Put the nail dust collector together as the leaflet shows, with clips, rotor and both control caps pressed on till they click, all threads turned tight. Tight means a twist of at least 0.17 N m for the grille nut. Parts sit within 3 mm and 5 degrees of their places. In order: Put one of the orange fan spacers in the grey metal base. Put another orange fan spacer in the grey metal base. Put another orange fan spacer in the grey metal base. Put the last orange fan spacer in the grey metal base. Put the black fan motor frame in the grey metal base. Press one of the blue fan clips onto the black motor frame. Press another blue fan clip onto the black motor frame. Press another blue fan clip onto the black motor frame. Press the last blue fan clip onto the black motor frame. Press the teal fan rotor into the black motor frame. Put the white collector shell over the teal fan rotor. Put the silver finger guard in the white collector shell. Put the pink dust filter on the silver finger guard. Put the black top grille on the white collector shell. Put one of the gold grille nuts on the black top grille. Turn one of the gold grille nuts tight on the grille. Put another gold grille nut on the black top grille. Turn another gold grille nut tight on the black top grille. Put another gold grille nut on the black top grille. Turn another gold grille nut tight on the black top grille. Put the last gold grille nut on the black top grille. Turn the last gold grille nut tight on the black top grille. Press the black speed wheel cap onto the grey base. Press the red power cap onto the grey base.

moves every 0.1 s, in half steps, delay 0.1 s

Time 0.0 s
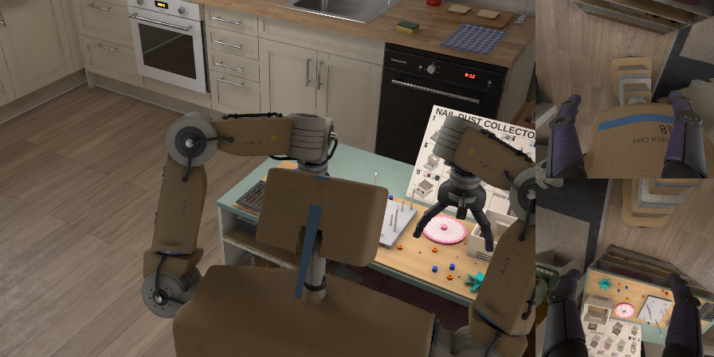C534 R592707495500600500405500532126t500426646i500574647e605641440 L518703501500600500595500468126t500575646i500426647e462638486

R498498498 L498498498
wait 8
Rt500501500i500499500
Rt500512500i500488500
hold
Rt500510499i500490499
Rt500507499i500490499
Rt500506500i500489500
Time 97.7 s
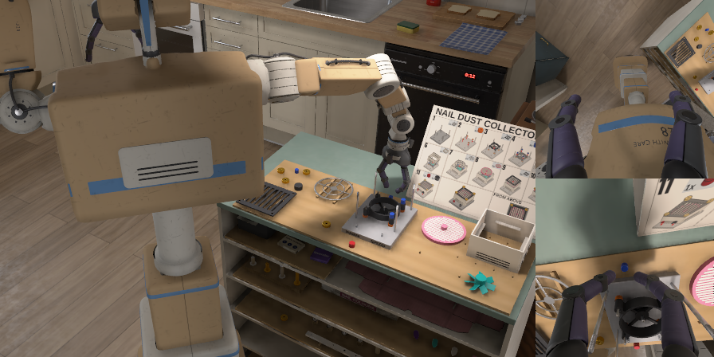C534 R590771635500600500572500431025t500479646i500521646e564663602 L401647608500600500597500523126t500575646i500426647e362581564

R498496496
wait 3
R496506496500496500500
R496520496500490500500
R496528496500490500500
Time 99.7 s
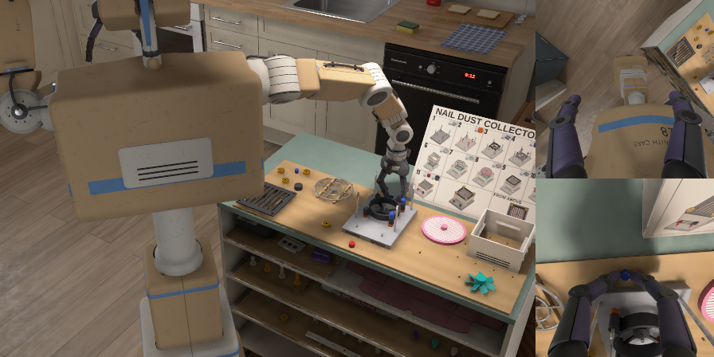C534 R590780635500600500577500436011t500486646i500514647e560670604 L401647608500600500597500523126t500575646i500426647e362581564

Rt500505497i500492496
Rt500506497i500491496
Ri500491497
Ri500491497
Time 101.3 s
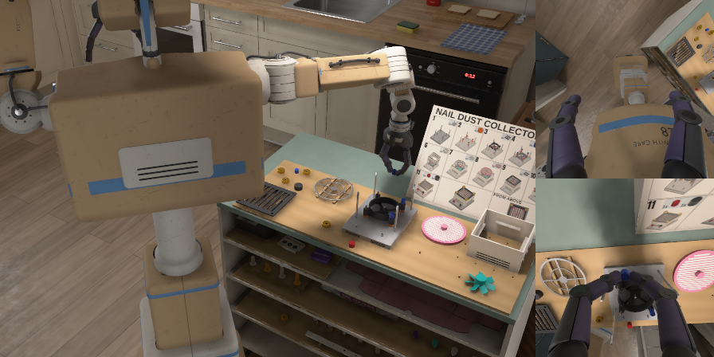C534 R590753634500600500577500436009t500488646i500513647e570652593 L401647608500600500597500523126t500575646i500426647e362581564

R451484445500514500500
R437500427500518502500e515494432
R431516421498518502500e511500442
R431528423500518502500e507502452
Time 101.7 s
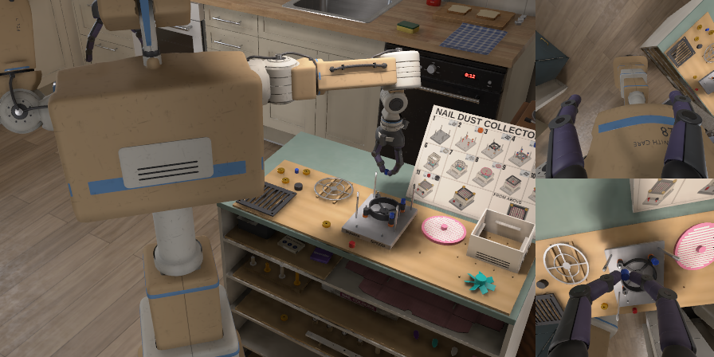C534 R580750624501600500570500429009t500488646i500513647e574649579 L401647608500600500597500523126t500575646i500426647e362581564

R441530433500516502500e504500468
R455524449500512502500e500502480
R472520466500508502500
R486516484
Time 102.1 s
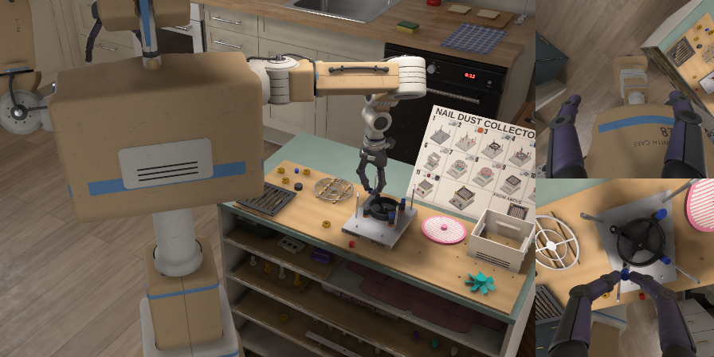C534 R567756610500600500561500421009t500488646i500513647e575650570 L401647608500600500597500523126t500575646i500426647e362581564

R494508492
R498500496500500500500
hold
hold
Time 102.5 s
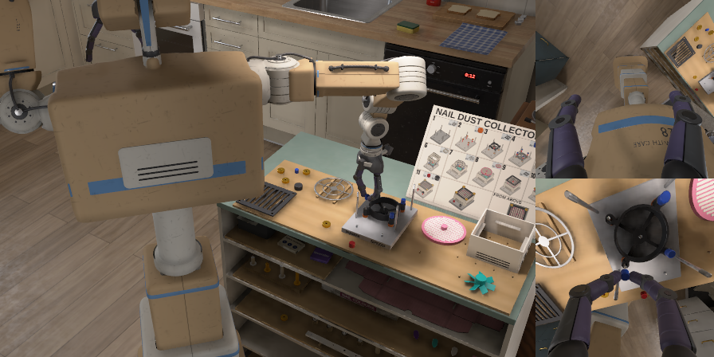C534 R566759608500600500560500420009t500488646i500513647e575650571 L401647608500600500597500523126t500575646i500426647e362581564

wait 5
R498506498
R498518496
R500522496
R500518496
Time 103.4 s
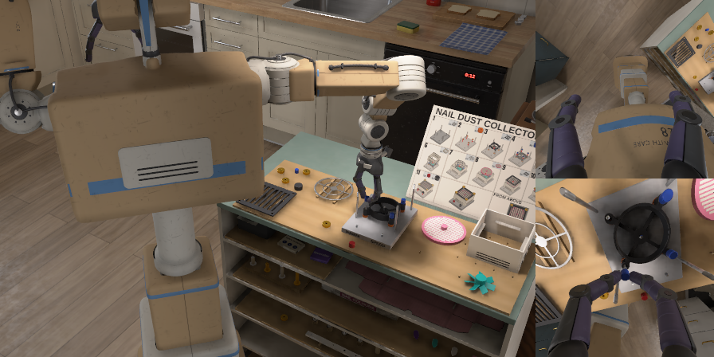C534 R566761608500600500560500420009t500488646i500513647e575650572 L401647608500600500597500523126t500575646i500426647e362581564

R498512496e500496522
R496508498
R498504498
hold
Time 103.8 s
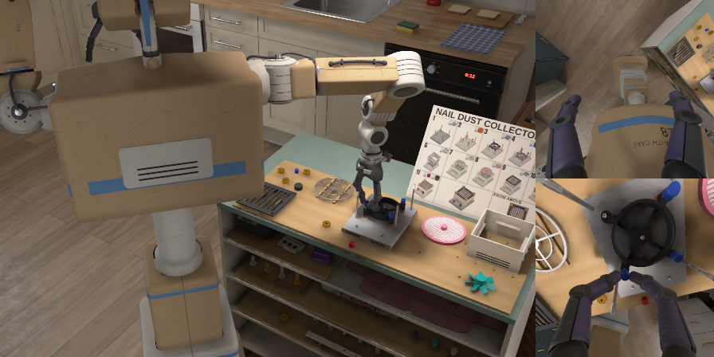C534 R566765608500600500560500420008t500488646i500513647e574650577 L401647608500600500597500523126t500575646i500426647e362581564

hold
R498496496t500508497i500487495
Rt500516493i500476488
R498502498t500524487i500465478
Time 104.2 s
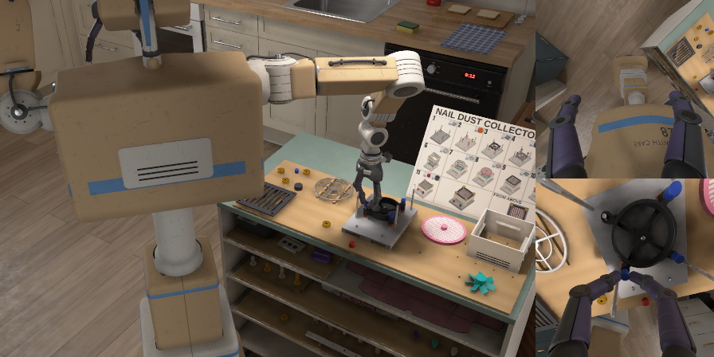C534 R566766608500600500560500420008t500488646i500513647e574650577 L401647608500600500597500523126t500575646i500426647e362581564

R498508498t500525486i500463476
R500510498t500522488i500467480
R500512498t500516493i500476488
R500512498
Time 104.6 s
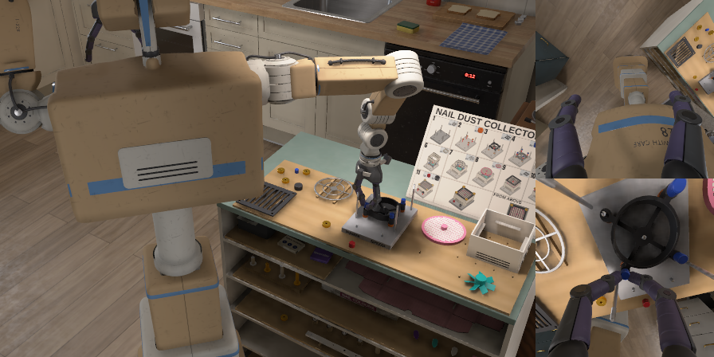C534 R565767608499600500560500420005t500489645i500511646e574651578 L401647608500600500597500523126t500575646i500426647e362581564

R502510498t500518491i500472485
R504508500t500520489i500470482
Rt500523487i500467480
R504500500t500524487i500466480
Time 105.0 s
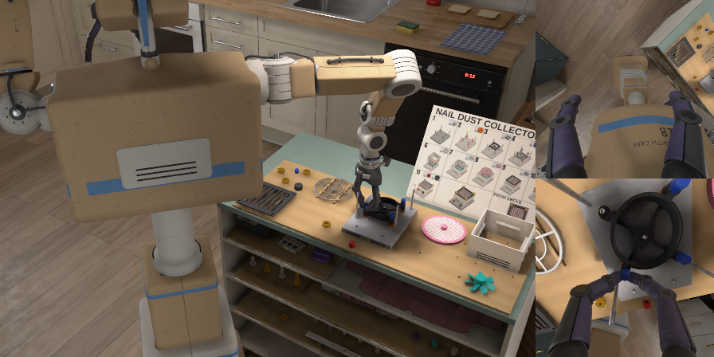C534 R565769607499600500560500420004t500490645i500510645e573651580 L401647608500600500597500523126t500575646i500426647e363581564

R504492500e502496504
R504490500e502492500
R502488500e502494496
R502488500
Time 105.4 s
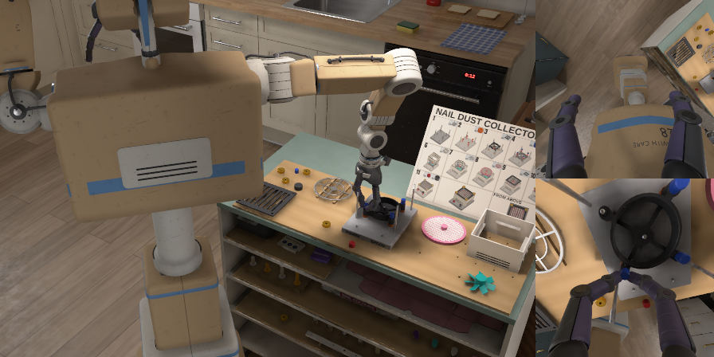C534 R565768607499600499560500420004t500490645i500510645e573650580 L402647608500600500597500523126t500575646i500426647e363581565

hold
hold
hold
hold
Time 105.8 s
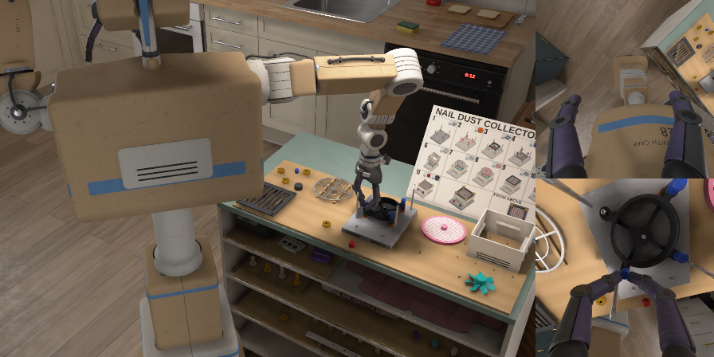C534 R565767607499600500560500420003t500490645i500510645e574650579 L401647608500600500597500523126t500575646i500426647e363581564

R502498500t500519490i500473485
Rt500507497i500490496
Rt500499500i500501500
Rt500497500i500503500
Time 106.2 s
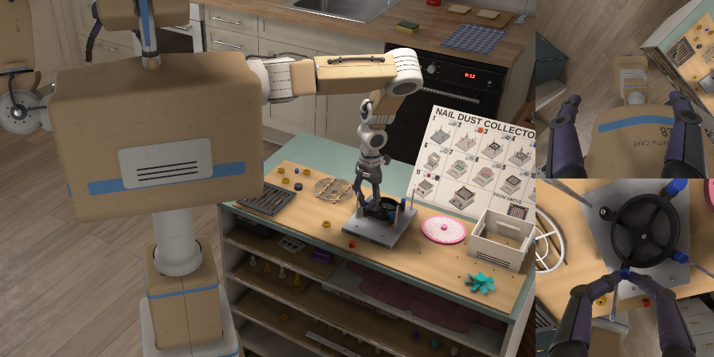C534 R565767607499600500560500420004t500489645i500511646e574650579 L401647608500600500597500523126t500575646i500426647e363581564

Rt500496500i500504500
Rt500494500i500505500
Rt500494500i500505500
Rt500497500
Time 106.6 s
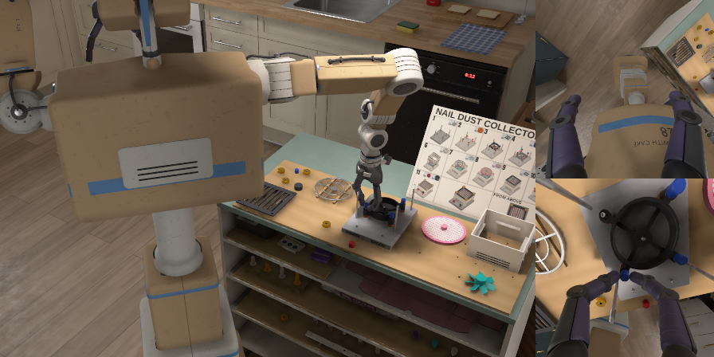C534 R566767608500600500560500420014t500484646i500515646e574650579 L402647608500600500597500523126t500575646i500426647e363581564

Ri500501500
hold
R500494498
R500486498
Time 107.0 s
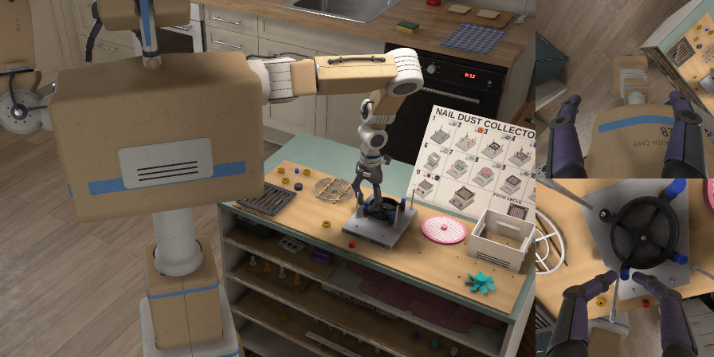C534 R566767608500600500560500420020t500481646i500518646e574650579 L401647608500600500597500523126t500575646i500426647e362581564

R500478498
R500478498
R500480500
hold
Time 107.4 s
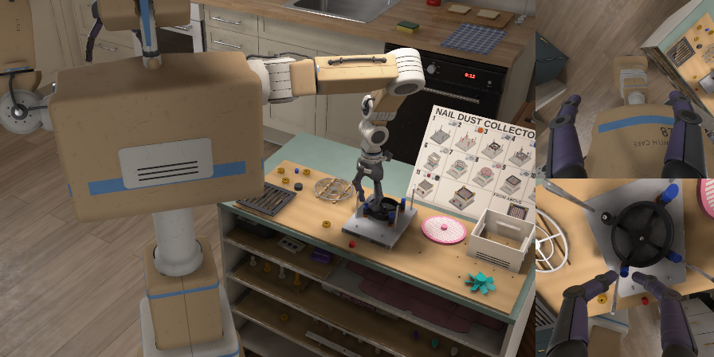C534 R566764608500600500560500420020t500481646i500518646e574648577 L401647608500600500597500523126t500575646i500426647e362581564

hold
hold
Rt500504500i500496500
R498496496
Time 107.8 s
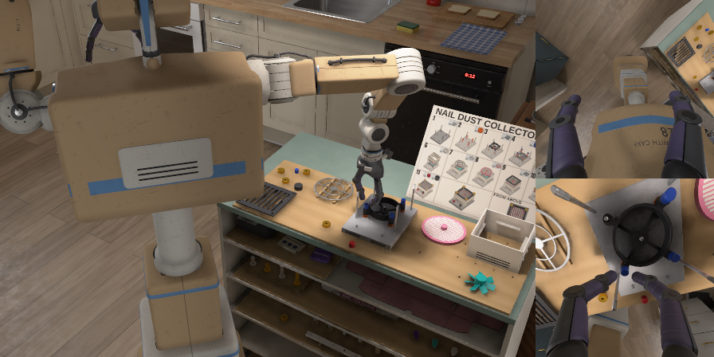C534 R566763608500600500560500420020t500481646i500518646e574648576 L401647608500600500597500523126t500575646i500426647e362581564

Rt500504500
Rt500504500i500496500
Rt500504500
Rt500504500i500496500
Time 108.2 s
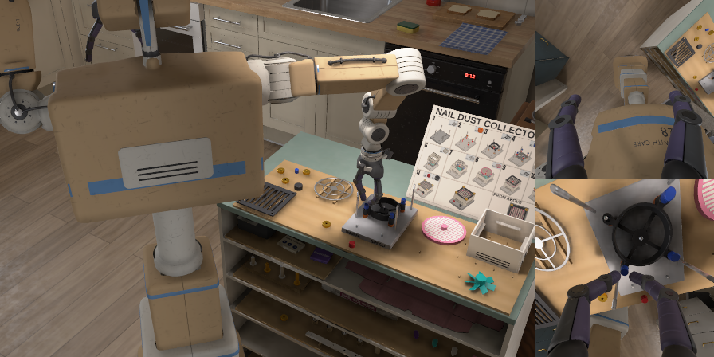C534 R566763608500600500560500420010t500487646i500513646e574648576 L401647608500600500597500523126t500575646i500426647e362581564

Rt500504500i500496500
Rt500504500i500496500
Rt500504500i500496500
Rt500504500i500496500
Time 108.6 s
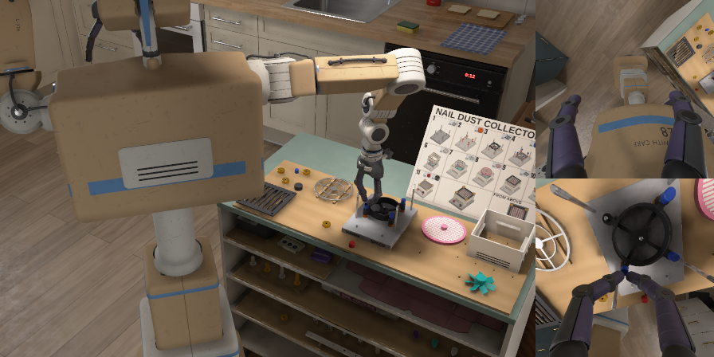C534 R566763608500600500560500420000t500492646i500509646e574648576 L401647608500600500597500523126t500575646i500426647e362581564

R498498498i500496500
R498504498t500505497i500491496
R498510498t500509496i500487494
R498512498t500504499i500495498
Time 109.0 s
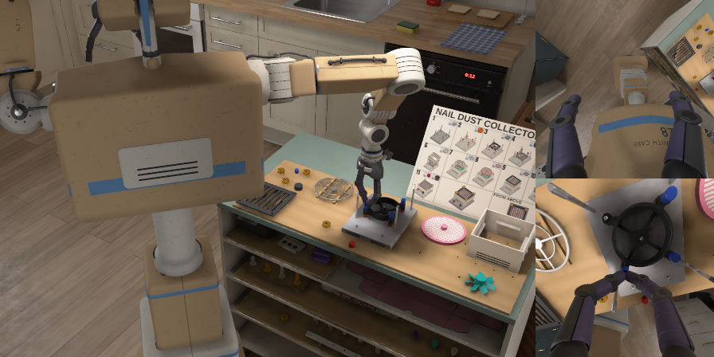C534 R566764608500600500560500420000t500494646i500506646e574648577 L401647608500600500597500523126t500575646i500426647e362581564

R498514498t500506498i500492497
hold
Ri500492498
R498506498
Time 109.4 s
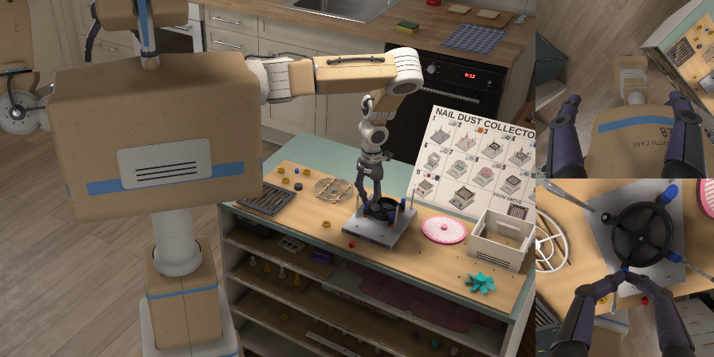C534 R566764608500600500560500420000t500494646i500507645e574649578 L401647608500600500597500523126t500575646i500426647e363581564

R498500498
R498494498
R498490498t500505498
Rt500501499i500497498
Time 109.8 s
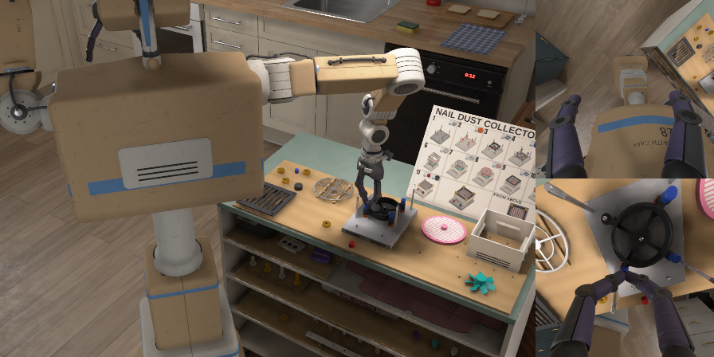C534 R566764608500600500560500420000t500494646i500507646e574649577 L402647608500600500597500523126t500575646i500426647e363581564

Rt500493500i500505500
Rt500488500i500511500
R498496498t500489500i500511500
hold
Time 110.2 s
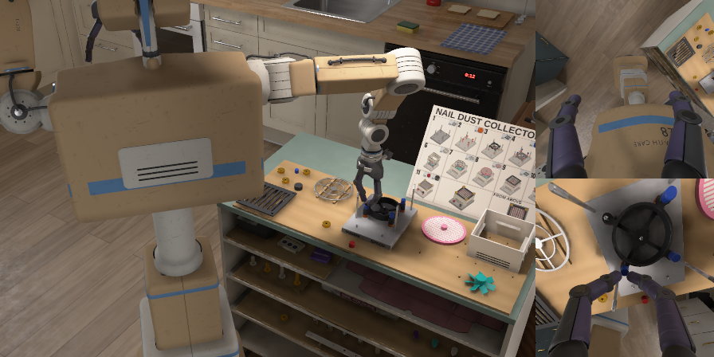C534 R566763608500600500560500420011t500485646i500513646e574648577 L401647608500600500597500523126t500575646i500426647e362581564

Ri500504500
hold
R498498498
R498504498
R498512496
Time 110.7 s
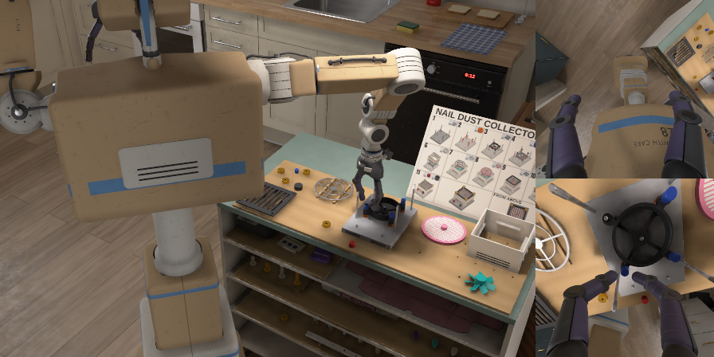C534 R566763608500600500560500420020t500481646i500518646e574648577 L401647608500600500597500523126t500575646i500426647e362581564

R498514498
R500512498
hold
hold
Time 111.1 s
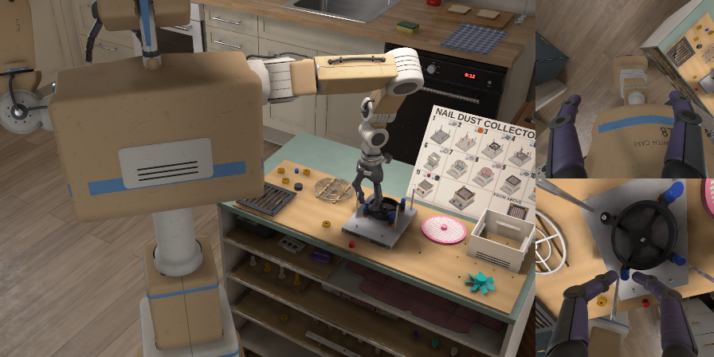C534 R566767608500600500560500420020t500481646i500518646e574650579 L401647608500600500597500523126t500575646i500426647e362581564

hold
R498498498t500504500i500496500
hold
Rt500504500i500496500
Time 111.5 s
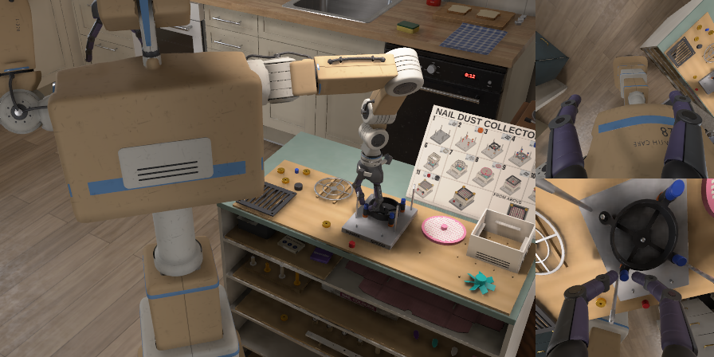C534 R566767608500600500560500420017t500483646i500517646e574650579 L401647608500600500597500523126t500575646i500426647e362581564

R498496498t500504500i500496500
Rt500504500i500496500
Rt500499500i500496500
Rt500505498i500493497
Rt500515493i500479490
Rt500525487i500468480
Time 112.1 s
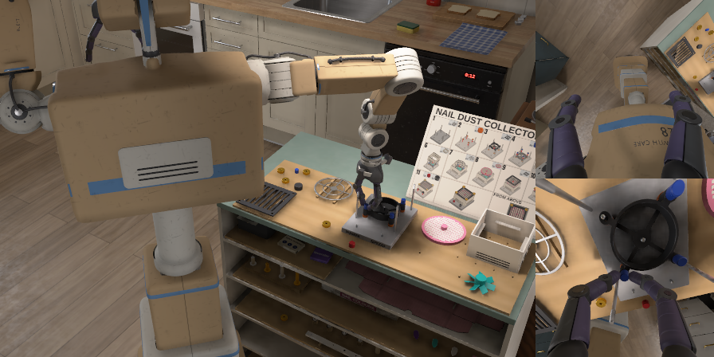C534 R566767608500600500560500420010t500486646i500513647e574650580 L401647608500600500597500523126t500575646i500426647e362581564

Rt500526486i500466478
Ri500465478
R498492496
R498490496
